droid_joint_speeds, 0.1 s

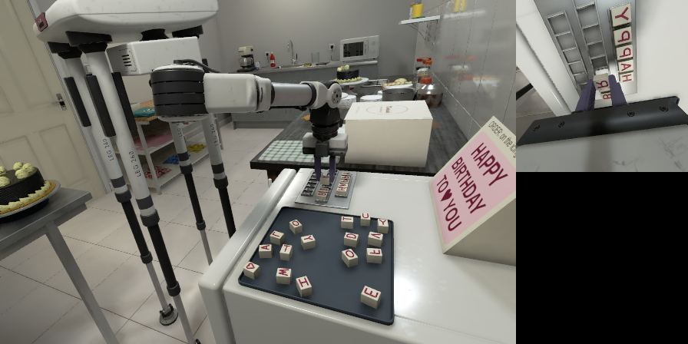R joints 34 102 -97 121 -83 79 -25, 609 180 55, -1 -1 -100, 93 37 -1, 25. Torso joints 648. Base. Camera 989 -406 409, -68 60 -42, 70 70 -12

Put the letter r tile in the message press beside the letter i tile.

[-0.02, -0.05, -0.09, 0.00, -0.09, -0.05, 0.06, 0.83, 0.000, 0.000, 0.000, 0.00]
